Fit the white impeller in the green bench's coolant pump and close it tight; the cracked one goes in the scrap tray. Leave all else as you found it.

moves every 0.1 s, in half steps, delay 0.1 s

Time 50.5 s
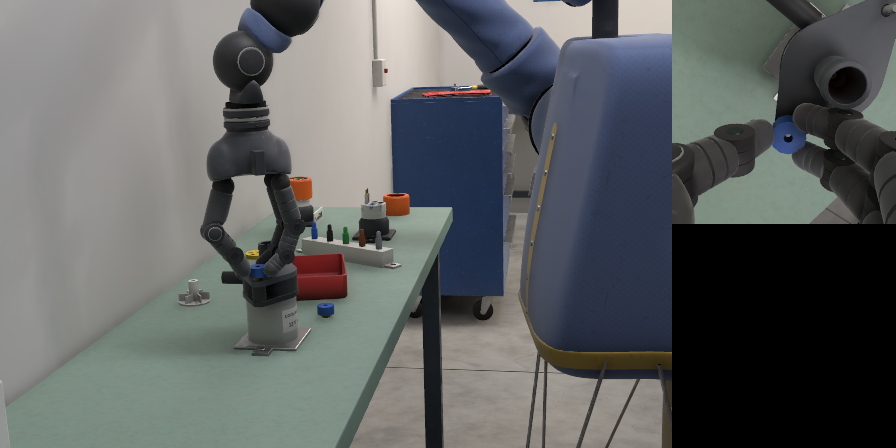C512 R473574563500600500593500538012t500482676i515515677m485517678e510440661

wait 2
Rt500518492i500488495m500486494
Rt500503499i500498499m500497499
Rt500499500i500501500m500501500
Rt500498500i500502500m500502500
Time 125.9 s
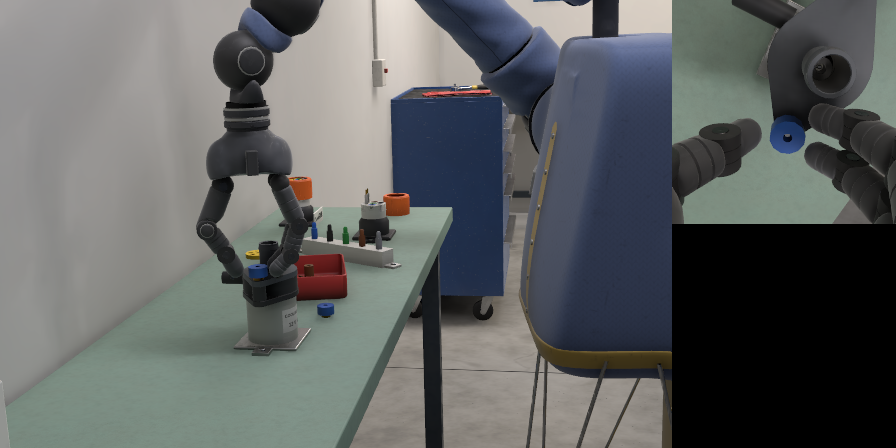C512 R473574563500600500595500530032t500472676i515527678m485527678e511439660

R500498498500482500500
hold
hold
Rt500503500i500496500m500496500
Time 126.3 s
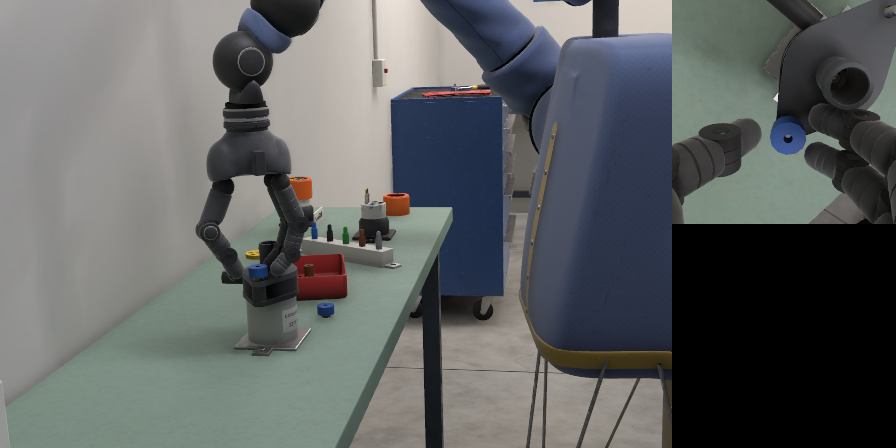C512 R473574563500600500593500538032t500472676i515527678m485527678e512438659

Rt500504500i500495500m500495500
Rt500504500i500495500m500495500
Rt500504500i500495500m500495500
Rt500504500i500495500m500495500
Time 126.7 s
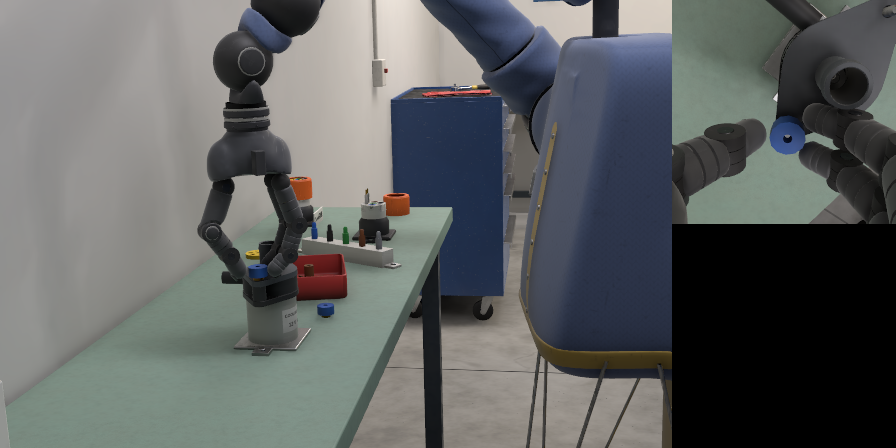C512 R473574563500600500593500538023t500476676i515522678m485522678e512438659

Rt500504500i500495500m500495500
Rt500504500i500495500m500500499
Rt500499500i500495500m500501500
Rt500505498i500496498m500494498
Rt500516493i500489495m500485495
R502498498500506500500t500522491i500485493m500481493
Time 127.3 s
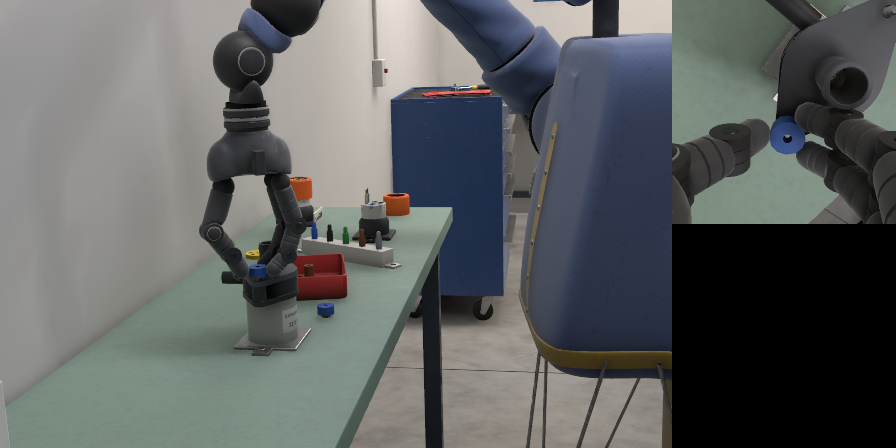C512 R473574563500600500593500538016t500480676i515517678m485519678e512438659

R502498500500544500500i500485494
R502498500500584500500e469526520
R502498500500604500500t500521491i500485494m500482493
R502496500500602500500t500525488i500482492m500478491e465532519
